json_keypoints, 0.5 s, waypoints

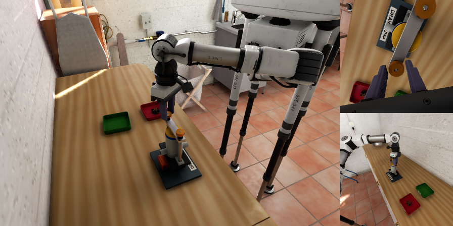R 718 -102 1139, 0 0 -100, 98 21 0, 33. Base. Camera 1114 306 1561, -57 -57 -60, -70 72 -2
{"arm": {"points": [717.5, -102.1, 1258.9, 691.7, -107.7, 1138.9, 743.8, -96.3, 1139.0]}, "base": [0.0, 0.0, 0.000]}

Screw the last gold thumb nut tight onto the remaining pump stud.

{"arm": {"points": [717.3, -102.3, 1259.3, 707.6, -104.3, 1139.2, 727.5, -100.0, 1139.3]}, "base": [0.0, 0.2, 0.000]}
